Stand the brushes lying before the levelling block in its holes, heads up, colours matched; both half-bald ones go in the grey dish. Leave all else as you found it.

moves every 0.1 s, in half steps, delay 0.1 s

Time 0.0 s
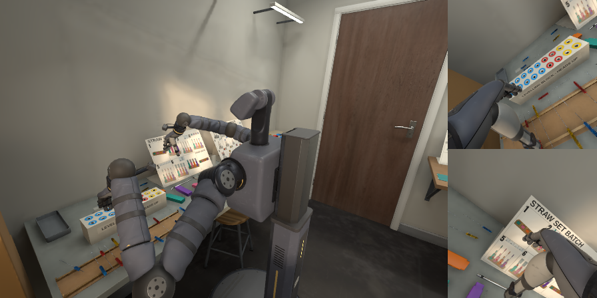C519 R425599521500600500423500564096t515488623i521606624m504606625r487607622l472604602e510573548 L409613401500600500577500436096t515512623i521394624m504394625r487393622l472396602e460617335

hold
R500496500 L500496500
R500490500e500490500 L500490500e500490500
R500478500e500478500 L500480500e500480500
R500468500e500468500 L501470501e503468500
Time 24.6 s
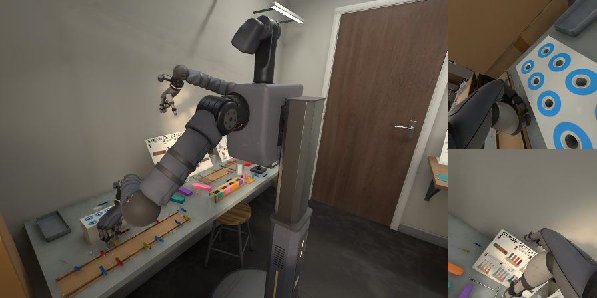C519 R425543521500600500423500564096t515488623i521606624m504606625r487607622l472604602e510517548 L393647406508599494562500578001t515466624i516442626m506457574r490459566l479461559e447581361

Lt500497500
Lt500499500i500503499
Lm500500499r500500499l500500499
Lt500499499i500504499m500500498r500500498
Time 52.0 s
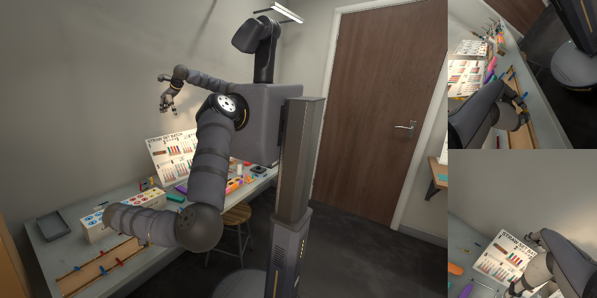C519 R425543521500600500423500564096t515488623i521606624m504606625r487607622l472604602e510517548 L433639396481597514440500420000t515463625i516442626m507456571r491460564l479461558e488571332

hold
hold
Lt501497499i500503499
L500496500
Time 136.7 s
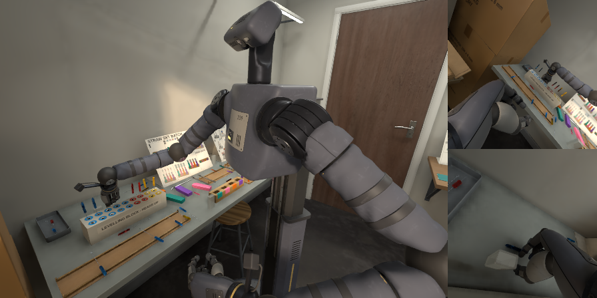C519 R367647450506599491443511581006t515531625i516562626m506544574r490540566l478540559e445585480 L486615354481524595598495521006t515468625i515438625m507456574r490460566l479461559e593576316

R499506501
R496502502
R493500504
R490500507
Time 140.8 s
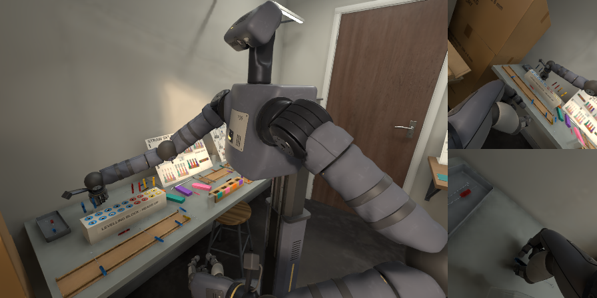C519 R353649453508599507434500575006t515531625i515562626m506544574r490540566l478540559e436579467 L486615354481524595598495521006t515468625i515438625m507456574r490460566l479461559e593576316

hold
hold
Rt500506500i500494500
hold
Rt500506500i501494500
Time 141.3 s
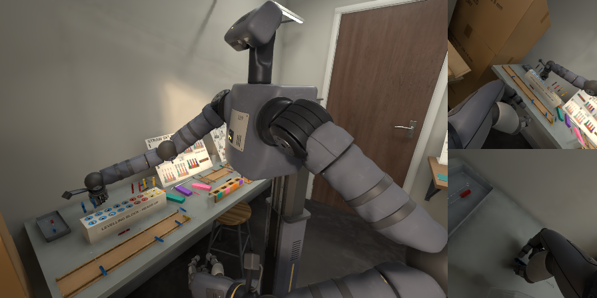C519 R353649453508599507434500575002t515535625i515560626m506544574r490540566l478540559e436579467 L486615354481524595598496521006t515468625i515438625m507456574r490460566l479461559e593576316

Rt500503499i501495498
Rt500503499i501495498m500500499r500501499l500500499
Rt500503499i501495499m500500498r500501498
Rl501500498
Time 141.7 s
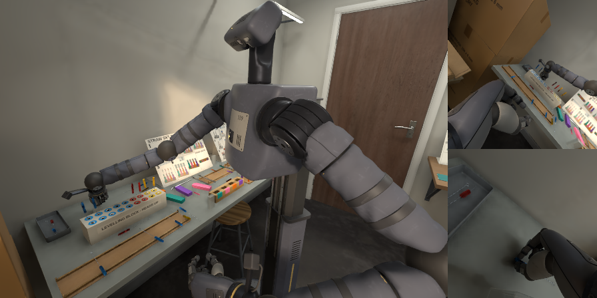C519 R353649453508599507434500575000t515537624i516557626m506544573r490541565l478540559e436579467 L486615354481524595598496521006t515468625i515438625m507456574r490460566l479461559e593576316

hold
hold
Rt501503499
Ri500497499
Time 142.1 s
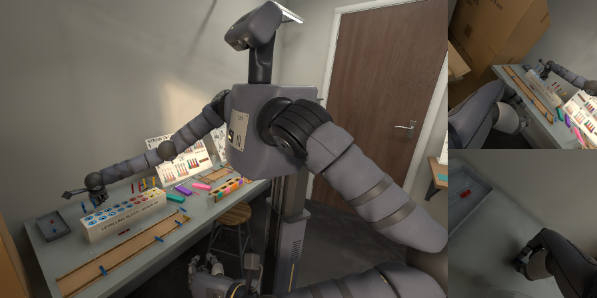C519 R353649453508599507434500575000t515537625i516557626m506544572r491541564l479540557e436579467 L486615354481524595598496521006t515468625i515438625m507456574r490460566l479461559e593576316

hold
R501502499
R501498499
R501490501e498496514
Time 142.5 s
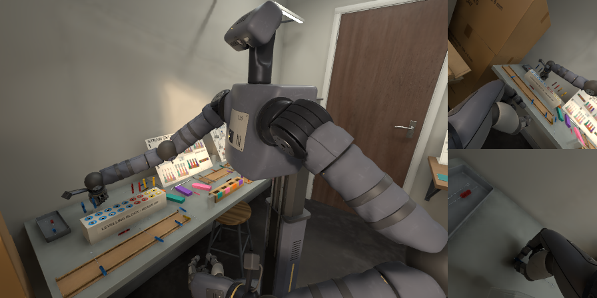C519 R353649453508599507434500575000t515537624i516557626m506544572r491541564l479540557e436579467 L486615354481524595598495521006t515468625i515438625m507456574r490460566l479461559e593576316

R500480503e498494520
R500468500e498492520
R500462500e499492518
R500468500e500496514
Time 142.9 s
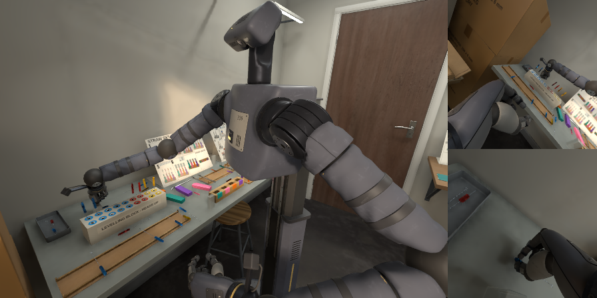C519 R353643453508599507433500575000t515537624i516557626m506544572r491541564l479540557e435577471 L486615354481524595598495521006t515468625i515438625m507456574r490460566l479461559e593576316

R500484500500500500500m500500499
hold
hold
R501480501497498503500
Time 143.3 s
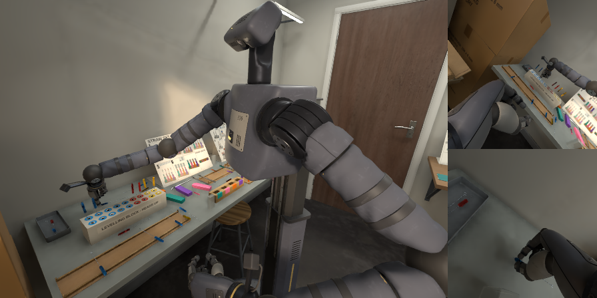C519 R353641453508599507434500575000t515537624i516557626m506544571r491541564l479540557e435577472 L486615354481524595598495521006t515468625i515438625m507456574r490460566l479461559e593576316

R506456500492494509500
R510438501485488516500
R517432500478484523500
R521426501471482528500
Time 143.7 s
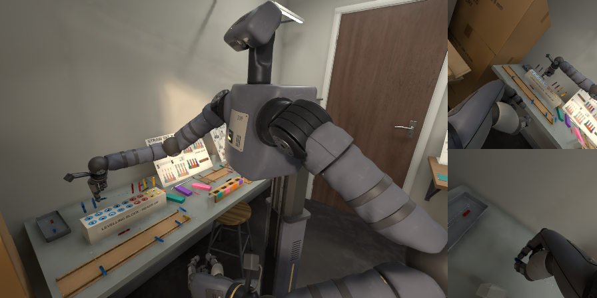C519 R355629453496600497428499569000t515537624i516557626m506544571r491541564l479540557e440579485 L486615354481524595598495521006t515468625i515438625m507456574r490460566l479461559e593576316

R524426498467482532500
R525428496463482534500e552492596
R528432494460482534500
R529434492456484532500
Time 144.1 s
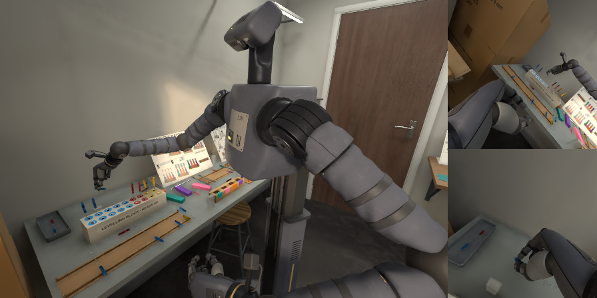C519 R360611450472590466419497558000t515537624i516557626m506544571r491541564l479540557e451578506 L486615354481524595598495521006t515468625i515438625m507456574r490460566l479461559e593576316

R532436489453488532500
R534438488451492534500
R536442482450498533500
R538448478450506530500
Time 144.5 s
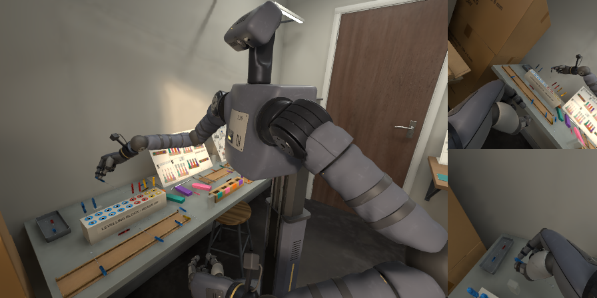C519 R366599447457567440417497556000t515537624i516557626m506544571r491541564l479540557e465578517 L486615354481524595598495521006t515468625i515438625m507456574r490460566l479461559e593576316

R539456473451514528500
R537468472457524525500
R535478469464530521500e571592413
R529488469472536518500e565586391
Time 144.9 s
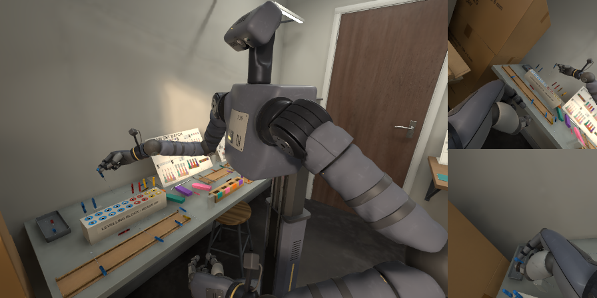C519 R374589441438537431426502567000t515537624i516557626m506544571r491541564l479540557e481594507 L486615354481524595598496521006t515468625i515438625m507456574r490460566l479461559e593576316

R526496470479538516500e560576375
R523504470485540513500e556562368
R519510471489540512500e547546371
R515514473495538511500e530528396
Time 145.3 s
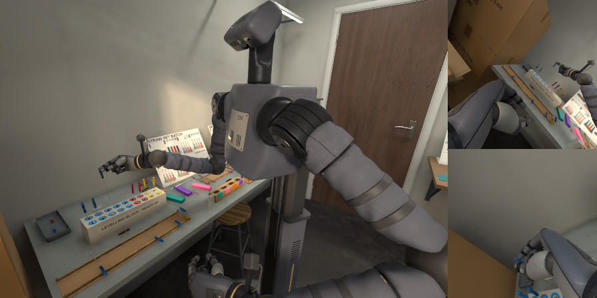C519 R378589435417522448448504585000t515537624i516557626m506544571r491541564l479540557e492607481 L486615354481524595598495521006t515468625i515438625m507456574r490460566l479461559e593576316

R512518476499534510500e511514428
R509520481499526507500e500506459
R505518489500516506500e495502479
R501510496e497500492
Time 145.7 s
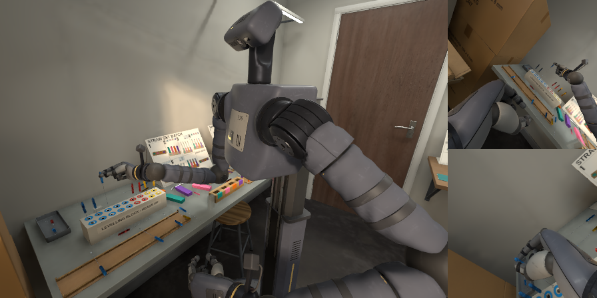C519 R380593432408517465465502594000t515537624i516557626m506544571r491541564l479540557e493609471 L486615354481524595598495521006t515468625i515438625m507456574r490460566l479461559e593576316

R500504497500502500500e497500497
hold
R500500500
hold
hold
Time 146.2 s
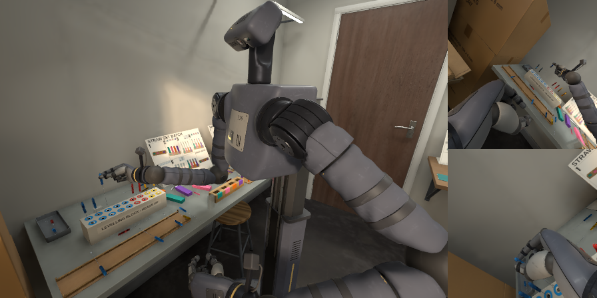C519 R380593432407516466466502594000t515537624i516557626m506544571r491541564l479540557e493609470 L486615354481524595598495521006t515468625i515438625m507456574r490460566l479461559e593576316

R501518501501500501500e496498518
R501532501502500504500e491494533
R500532503e495496526
R500520503e499498510
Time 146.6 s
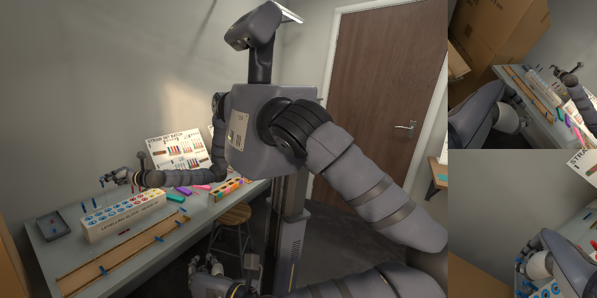C519 R380598432407515466466501594000t515537624i516557626m506544571r491541564l479540557e492608475 L486615354481524595598495521006t515468625i515438625m507456574r490460566l479461559e593576316

R501514499
R501510499
R500510500
R500512500
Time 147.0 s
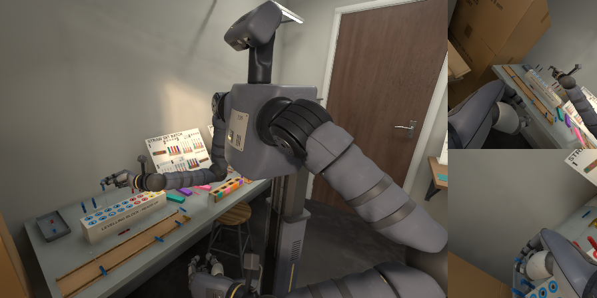C519 R380600432407515466466501594000t515537624i516557626m506544571r491541564l479540557e492608475 L486615354481524595598495521006t515468625i515438625m507456574r490460566l479461559e593576316

R500520500
R500530500
R500540500
R500544500
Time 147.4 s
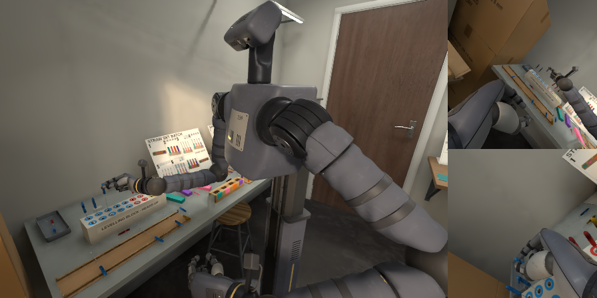C519 R380606432407515466466501594000t515537624i516557626m506544571r491541564l479540557e493609475 L486615354481524595598495521006t515468625i515438625m507456574r490460566l479461559e593576316

R501544501
R501538501
R500526500
R500516500
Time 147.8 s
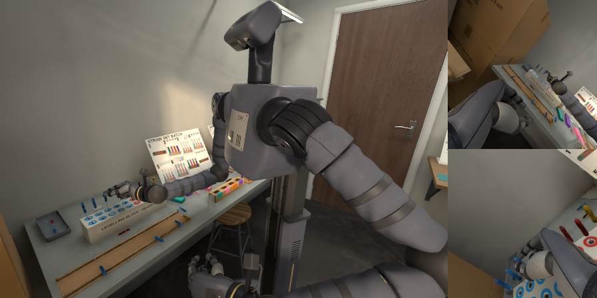C519 R380614432407515466466501594000t515537624i516557626m506544571r491541564l479540557e494609474 L486615354481524595598495521006t515468625i515438625m507456574r490460566l479461559e593576316

hold
R500502500
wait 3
Rt500501500i500499500
Rt500499500i500501500
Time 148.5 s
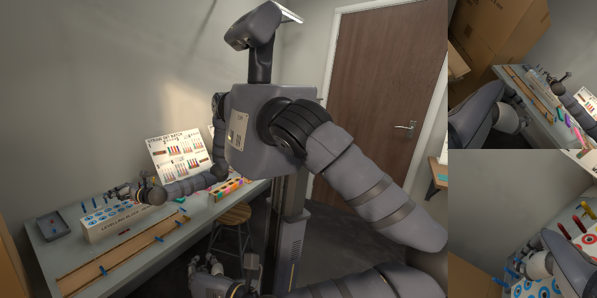C519 R380615432407515466466501594000t515537624i516557626m506544571r491541564l479540557e494609474 L486615354481524595598495521006t515468625i515438625m507456574r490460566l479461559e593576316

Rt500498500i500502500
Rt500496500i500504500
Rt500495500i499505500
Rt500497500m500500501r500500501l500500501
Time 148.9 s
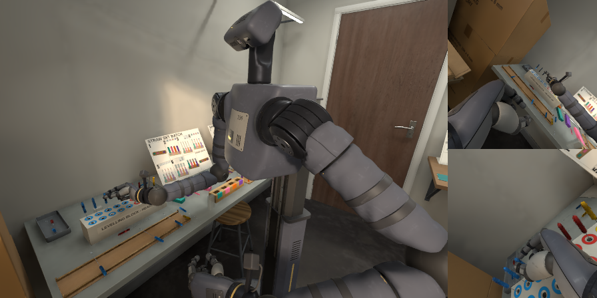C519 R380615432407515466466501594003t515534625i516559626m506544571r491541564l479540557e494609474 L486615354481524595598495521006t515468625i515438625m507456574r490460566l479461559e593576316

Rm500500502r500500502l500500502
hold
Ri500500499m500500502
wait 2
R503498500
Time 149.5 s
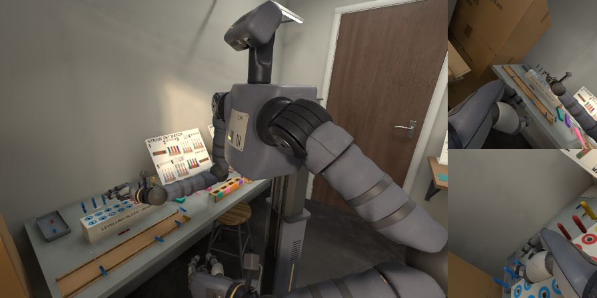C519 R380615432407515466466501594006t515531625i515561625m506544574r491541566l479540559e494609474 L486615354481524595598495521006t515468625i515438625m507456574r490460566l479461559e593576316

R511480497m500499500e503500508
R522460491503496500500
R528442474514484500500
R531436458525472499500
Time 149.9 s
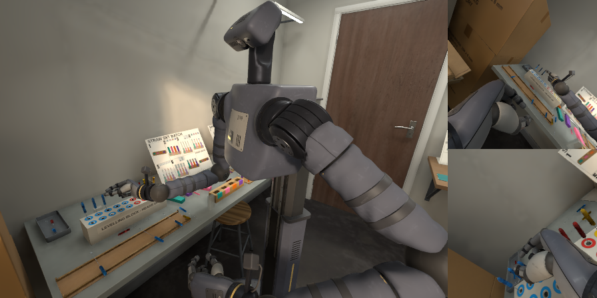C519 R385606428410518460459495591006t515531625i515561625m506544574r491541566l479540559e495609477 L486615354481524595598495521006t515468625i515438625m507456574r490460566l479461559e593576316

R528442450534464499500
R523454447540460499500e476486552
R520468447544460500500e462480555
R518478449545458499500
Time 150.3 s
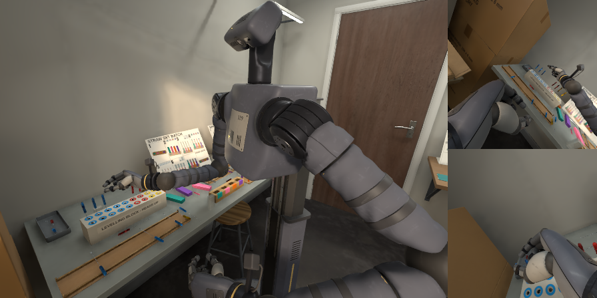C519 R390598417422531446438474574006t515532625i515561625m506543574r491541566l479540559e491606487 L486615354481524595598495521006t515468625i515438625m507456574r490460566l479461559e593576316

R516486449547458497500
R516492449548460499500
R516500449548462499500
R516504449548462499500e427466527
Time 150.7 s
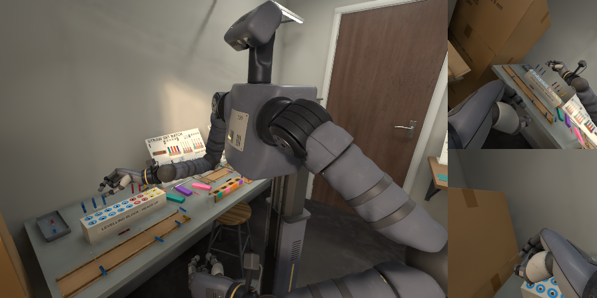C519 R394597406440553440420454540006t515532625i515561625m506543574r491541566l479540559e480600495 L486615354481524595598495521006t515468625i515438625m507456574r490460566l479461559e593576316

R514508447549462497500e421462519
R513514449551464496500e422464506
R513520449551464496500e423466494
R513524449551464496500e426466482
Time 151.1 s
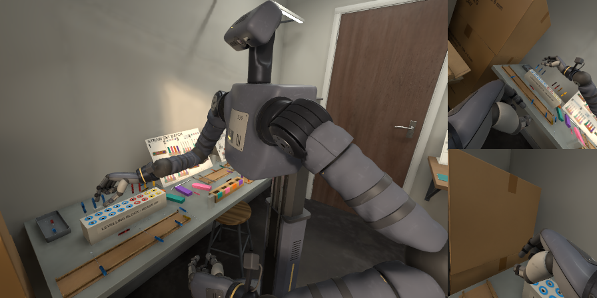C519 R398601395456575450414449499006t515532625i515561625m506543574r491541566l479540559e463593496 L486615354481524595598495521006t515468625i515438625m507456574r490460566l479461559e593576316

R514526447551466496500e430468469
R514530447552466494500
R514536447551466493500
R514540444552468491500
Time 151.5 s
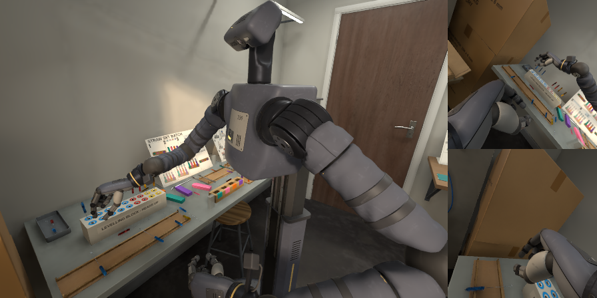C519 R401609385470591473417460460006t515532625i515561625m506543574r491541566l479540559e449587487 L486615354481524595598495521006t515468625i515438625m507456574r490460566l479461559e593576316

R514544444552468491500
R515548446551468490500
R514552450548472490500
R513550454541476492500
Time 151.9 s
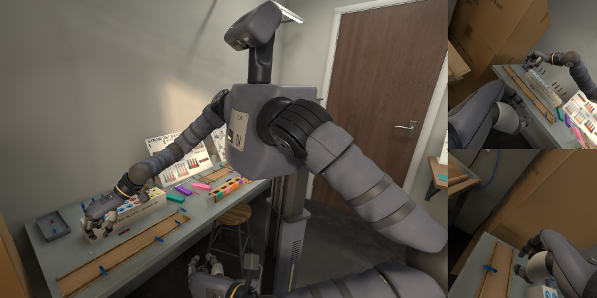C519 R405620374479598503428487432006t515532625i515561625m506543574r491541566l479540559e440583470 L486615354481524595598495521006t515468625i515438625m507456574r490460566l479461559e593576316

R510544466528482494500
R506534479517490494500
R504518490508496497500
hold
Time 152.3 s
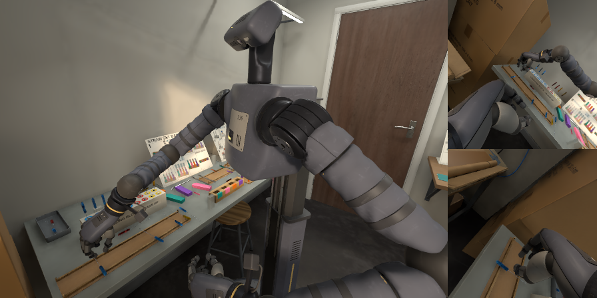C519 R406627369482597517434501425006t515532625i515561625m506543574r491541566l479540559e439582461 L486615354481524595598495521006t515468625i515438625m507456574r490460566l479461559e593576316

R500500500
hold
R499504501
R499526501e503504503
R499552501e508510500
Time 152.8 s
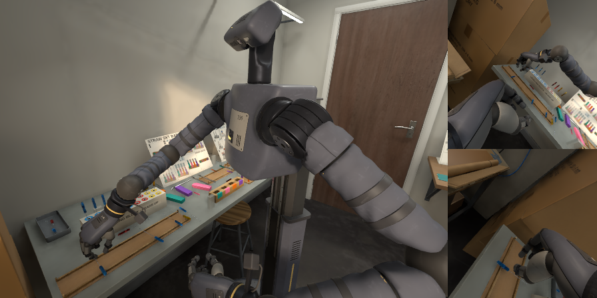C519 R406628370482597516434500425006t515532625i515561625m506543574r491541566l479540559e439582461 L486615354481524595598495521006t515468625i515438625m507456574r490460566l479461559e593576316

R500566500500502500500e516518498
R501566501e518520495
R501554501
R500540500
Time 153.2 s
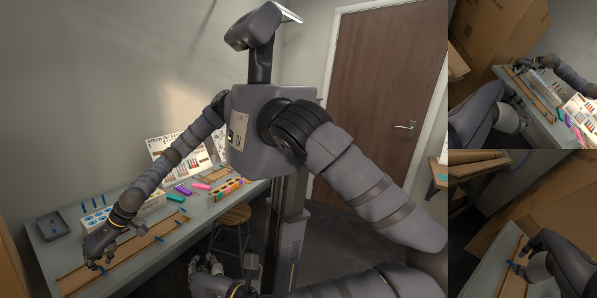C519 R406641370482597517433501425006t515532625i515561625m506543574r491541566l479540559e442586460 L486615354481524595598495521006t515468625i515438625m507456574r490460566l479461559e593576316

R500528500
R500518500
hold
R500502500
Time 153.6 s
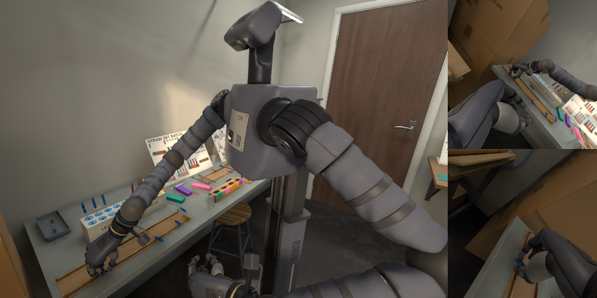C519 R406647370482597517433500425006t515532625i515561625m506543574r491541566l479540559e443587459 L486615354481524595598495521006t515468625i515438625m507456574r490460566l479461559e593576316

hold
hold
Rt500506500i500496501
hold
Ri501495500
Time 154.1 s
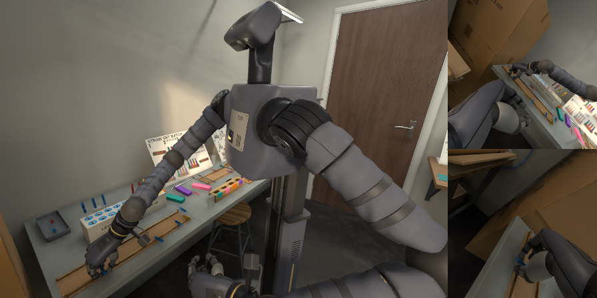C519 R406647370482597516433500425001t515535625i516559626m506543574r491541566l479540559e444587459 L486615354481524595598495521006t515468625i515438625m507456574r490460566l479461559e593576316

Rt500503499i501496499m500500499
Rt500503499r499500499l500500499
Rt500504499i500497499m500500498r499500498
Rl500500498
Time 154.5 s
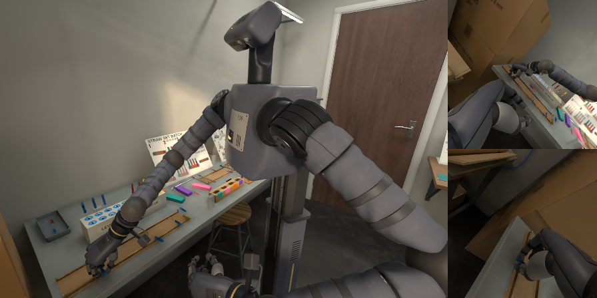C519 R406647370482597516433500425000t515536625i516558626m506543573r490541565l479540559e444587459 L486615354481524595598495521006t515468625i515438625m507456574r490460566l479461559e593576316

Rm500500498
hold
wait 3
R500498500
R500494500
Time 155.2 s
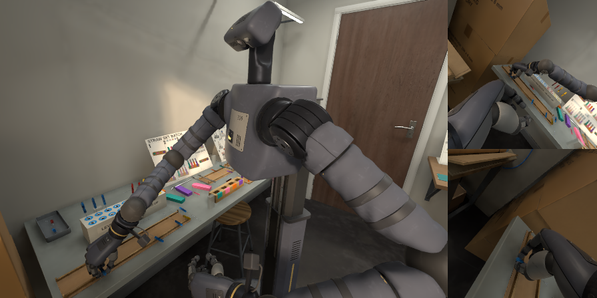C519 R406647370482597516433500425000t515537625i516558626m506544571r490541564l479540557e443587459 L486615354481524595598495521006t515468625i515438625m507456574r490460566l479461559e593576316

R500486500
R501478501
R501470501
R500464500
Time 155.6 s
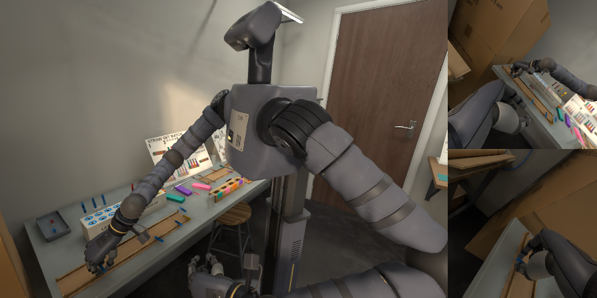C519 R406642370482597516433500425000t515537625i516558626m506544571r490541564l479540557e443586460 L486615354481524595598495521006t515468625i515438625m507456574r490460566l479461559e593576316

R499468499
hold
R500496500
hold
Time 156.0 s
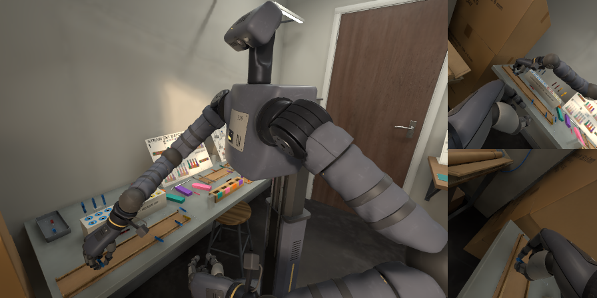C519 R406638370482597516433500425000t515537625i516558626m506544571r490541564l479540557e441585460 L486615354481524595598495521006t515468625i515438625m507456574r490460566l479461559e593576316

hold
R503474506497504500500
R505446513493512502500e491490519
R505426524483526506500
R505422532475540509500
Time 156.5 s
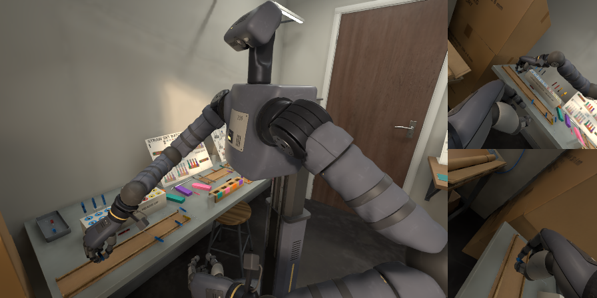C519 R407628372481598512427494432000t515537625i516558626m506544571r490541564l479540557e441584464 L486615354481524595598495521006t515468625i515438625m507456574r490460566l479461559e593576316

R504428540471548511500
R503434541469552512500
R500442544466554515500
R498448545467554518500e527522515
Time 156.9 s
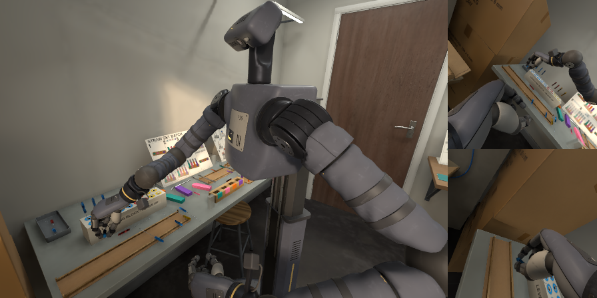C519 R407614380474597497409475467000t515537625i516558626m506544571r490541564l479540557e446589470 L486615354481524595598495521006t515468625i515438625m507456574r490460566l479461559e593576316

R497454547468554519500e526520511
R496456548467554521500
R493460551465552519500
R492464553465552522500
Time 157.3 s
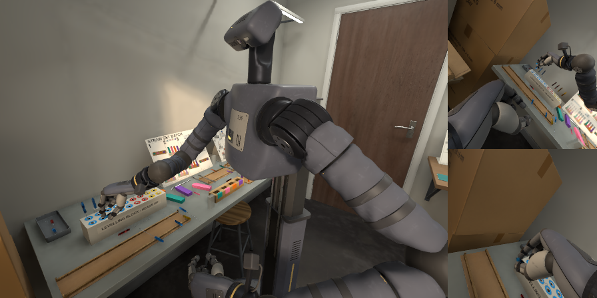C519 R405604390458590486410459511000t515537625i516558626m506544571r490541564l479540557e452593472 L486615354481524595598495521006t515468625i515438625m507456574r490460566l479461559e593576316

R490466554464552524500
R487470554462550525500
R483474556462548525500e558536491
R483476558462548525500e583546479
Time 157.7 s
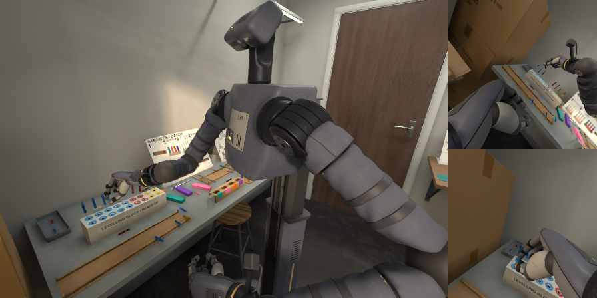C519 R402596402437576482429454554000t515537625i516558626m506544571r490541564l479540557e461599472 L486615354481524595598495521006t515468625i515438625m507456574r490460566l479461559e593576316

R483480561462546525500e588544474
R479482563461546527500e562526481
R475488564460544528500e534514491
R469490567458542527500e517506497
